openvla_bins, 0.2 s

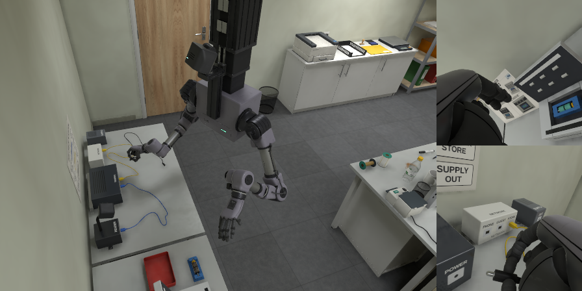R -566 91 2006, -45 78 43, -70 -61 38, 1, tips 16 35 108, 22 56 109, 5 46 62, -12 43 56, -28 40 51. L 54 356 1296, 15 94 31, 68 -33 66, 96, tips 15 12 123, 26 -105 124, 5 -106 125, -16 -106 122, -40 -102 103. Base. Camera 1535, 6 -76 -65

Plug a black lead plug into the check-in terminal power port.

127 132 131 127 131 130 1 128 128 128 128 128 128 128 128 128 128 128 128 128 128 128 128 128 128 128 128 128 255 128 128 128 128 128 128 128 128 128 128 128 128 128 128 128 128 128 128
